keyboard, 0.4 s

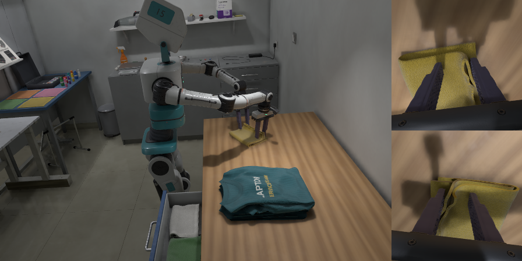R 307 857 1603, -9 99 11, -87 -2 -49, 41. L 230 856 1740, 5 99 -13, 87 2 50, 48. Base. Camera 1697, -4 44 90, 100 9 0

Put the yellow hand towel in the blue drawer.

R> d7 r8 w4 i1 l2 z21 L> d6 r8 w4 i1 l2 z14
